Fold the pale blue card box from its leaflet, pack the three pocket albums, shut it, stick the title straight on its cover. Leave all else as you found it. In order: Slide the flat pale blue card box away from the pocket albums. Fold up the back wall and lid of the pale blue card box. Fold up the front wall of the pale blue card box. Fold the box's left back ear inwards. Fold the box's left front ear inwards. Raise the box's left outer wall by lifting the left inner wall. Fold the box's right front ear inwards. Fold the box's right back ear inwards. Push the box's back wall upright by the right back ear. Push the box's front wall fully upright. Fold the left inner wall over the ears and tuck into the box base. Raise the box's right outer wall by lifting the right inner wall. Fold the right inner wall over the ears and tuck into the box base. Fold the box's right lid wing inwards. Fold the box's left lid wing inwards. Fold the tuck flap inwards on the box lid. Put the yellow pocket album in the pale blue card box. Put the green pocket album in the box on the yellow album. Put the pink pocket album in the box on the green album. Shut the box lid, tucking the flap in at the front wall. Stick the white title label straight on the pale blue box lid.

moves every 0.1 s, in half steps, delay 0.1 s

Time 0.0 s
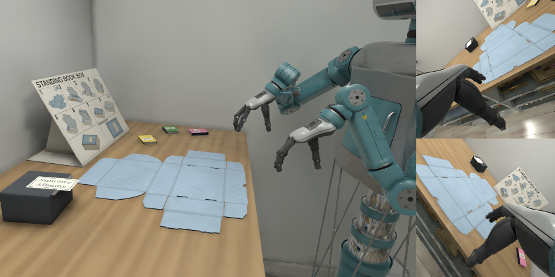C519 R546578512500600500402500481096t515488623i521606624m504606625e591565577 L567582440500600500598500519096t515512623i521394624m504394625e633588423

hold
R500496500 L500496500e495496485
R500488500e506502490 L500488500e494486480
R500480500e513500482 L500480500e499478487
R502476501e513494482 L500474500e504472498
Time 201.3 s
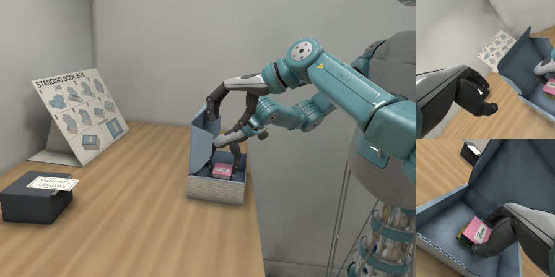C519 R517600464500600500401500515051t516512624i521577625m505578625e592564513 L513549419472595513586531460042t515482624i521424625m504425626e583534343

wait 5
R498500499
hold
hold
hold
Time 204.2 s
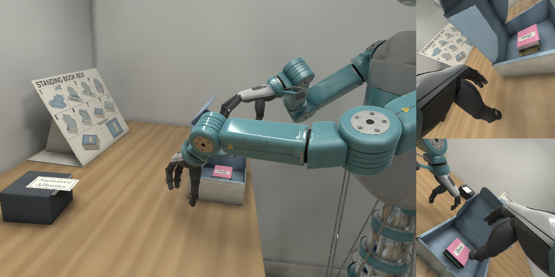C519 R526560461472596496404472498078t516500625i521593625m505593626e587558523 L491597418498600503556504417073t515497624i521410625m504409626e569540371

R499418502503500514500
R499434502503500511500 L500500500
R499462502503500507500
hold
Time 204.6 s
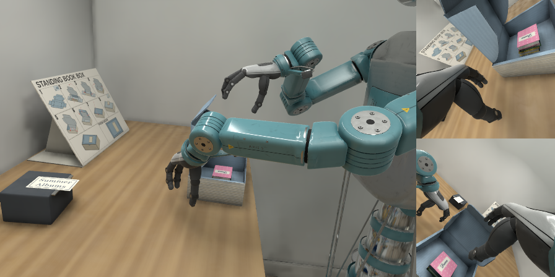C519 R525544462463593498407463497078t516500625i521593625m505593626e582551521 L491597418498600503556504417073t515497624i521410625m504409626e569540371

hold
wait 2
R474494496499500497500t500502500i500497500m500497500e488480500
R444486491499500494500t500508500i500491500m500492500e474454500
R422478489500500493500t500512500i500488500m500488500e467444489
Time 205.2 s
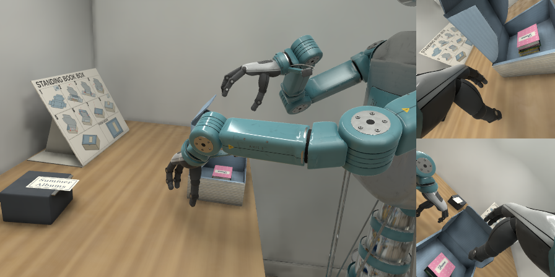C519 R522543461464593499407464497076t516501624i521592625m505592626e578546521 L491597418498600503556504417073t515497624i521410625m504409626e569539371

R410476488500500493500t499511500i500488500m500488500e469446474
R404472487500500493500t499509500i500495500m500495500
R405476485501500491500t500503500i500496500m500496500
R419498487500498488500t500503500
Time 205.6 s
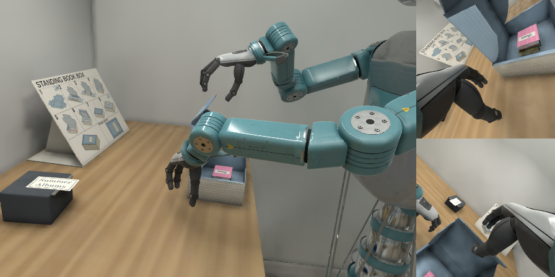C519 R505538459469595499405469497052t515512625i521580625m505580626e574537516 L491597418498600503556504417073t515497624i521410625m504409626e569540371

R436522488499498483500i500497500
R473540490500500481500t501512498i500491499m500495499e493476481
R509548489501500484500t500502500i500498500m500498500e497492501
R540544492500500486500t500499500i500502500m499500500
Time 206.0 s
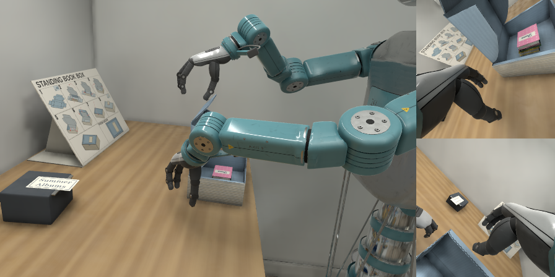C519 R493542456481598499402481496045t515517624i521576625m505577625e571529508 L491597418498600503556504417073t515497624i521410625m504409626e569540371

R559538492500500486500
R565538491501500487500t500496500
R563544490500500488500m500501500 L501502506
R562546492t500497500 L503504528497500498500
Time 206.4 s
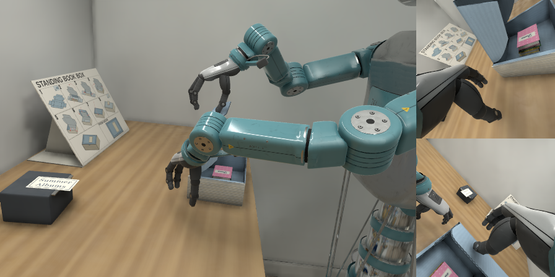C519 R504550455491600500400491496045t515518624i521578625m504577625e572534510 L491597418498600503556504417073t515497624i521410625m504409626e569540371

R562546492 L507504556492502495500
R561546493t500497501 L509504572490500494500
R562548492502500501500 L512506571490500494500
R559552492500500507500e525544520 L514506556493500496500
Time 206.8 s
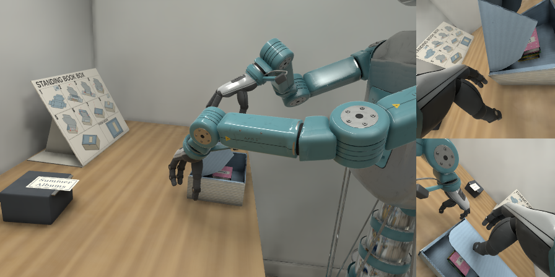C519 R517560453493600499400493496047t515516624i521578625m504578625e576543513 L493598428501600499556498417073t515497624i521410625m504409626e567539378

R555554492500500514500 L517504541495500497500
R548554495499500523500 L519504533495500497500
R541546495499500528500 L517502532497500498500
R524528499499500521500t500500499 L512502519497500498500
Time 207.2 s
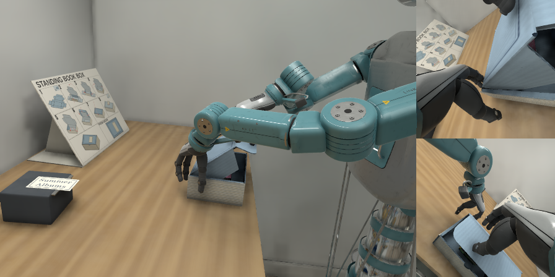C519 R530572451480598499402480496049t515514625i521578625m504578625e585556519 L497599439504600494556492417073t515497624i521410625m504409626e566539384

R507510500t501501499
R498502499
hold
Rt501502500
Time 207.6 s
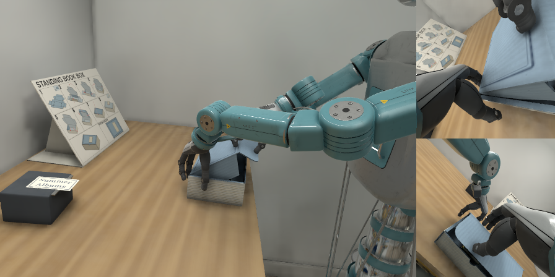C519 R532574451474597499403474497049t515514624i521578625m504578625e586557520 L498599440505600492556491417073t515497624i521409625m504409626e566539385

R497502501499500502500
R497506501499500513500
R496512502498500525500t501503501
R493516503499500532500
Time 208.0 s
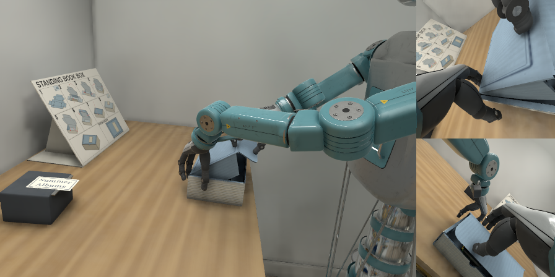C519 R531575451468595499405468497049t515514624i521578625m504578625e586557520 L498599440505600493556491417073t515497624i521409625m504409626e566539385

R489518503499500532500 Li501500500
R479520503500500526500t500504500e510506514
R469522504499500516500e501498510
R461520506500500500500
